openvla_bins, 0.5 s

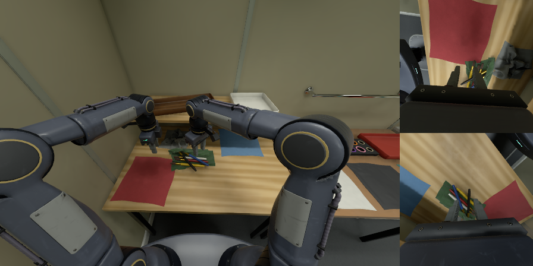R -3 77 600, 0 74 67, -70 48 -52, 34. L -204 67 611, 0 74 67, 0 -67 74, 30. Base. Head 0 42. Camera 655, 0 -74 -67

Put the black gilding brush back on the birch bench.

128 154 152 128 128 128 79 128 154 152 128 128 128 70 128 128 128 128 128
